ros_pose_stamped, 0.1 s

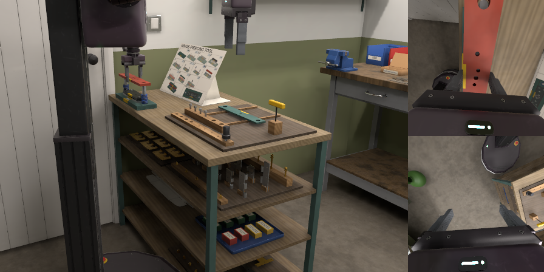R 336 -370 1236, 0 0 -100, 0 100 0, 110. L 98 731 942, 0 0 -100, 94 35 -1, 56. Base. Camera 80 -1381 1361, 17 93 -33, 98 -17 1
right_pose: {position: {x: 0.3364, y: -0.3698, z: 1.2355}, orientation: {x: 0.002, y: -1.000, z: -0.001, w: 0.000}}
right_gripper: {position: 0.1096}
left_pose: {position: {x: 0.0984, y: 0.7309, z: 0.9417}, orientation: {x: -0.571, y: -0.821, z: 0.003, w: 0.001}}
left_gripper: {position: 0.0559}
base: {forward: 0.0000, left: 0.0000, turn_left: 0.000}

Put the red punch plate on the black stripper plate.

right_pose: {position: {x: 0.3368, y: -0.3710, z: 1.2352}, orientation: {x: 0.002, y: -1.000, z: -0.002, w: 0.000}}
left_pose: {position: {x: 0.0985, y: 0.7303, z: 0.9394}, orientation: {x: -0.572, y: -0.820, z: 0.002, w: 0.001}}
left_gripper: {position: 0.0459}
